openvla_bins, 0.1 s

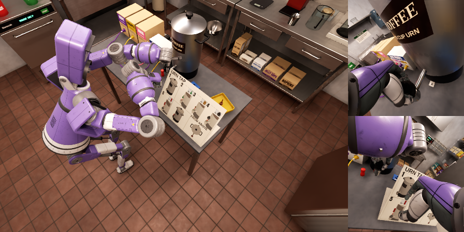R -112 -169 1016, 0 50 87, 91 -37 21, 20, tips 15 22 124, 15 71 125, 7 44 74, -10 40 66. L -49 -331 1191, 0 50 87, 18 85 -49, 35, tips 14 -20 124, 24 -70 125, 7 -71 126, -10 -43 56. Base. Camera 1872, 0 -50 -87

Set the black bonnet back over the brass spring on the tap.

128 128 128 128 128 128 55 128 128 128 128 128 128 128 128 128 128 128 128 127 129 129 128 128 128 54 128 129 128 128 127 128 128 127 128 128 128 128 128 128 128
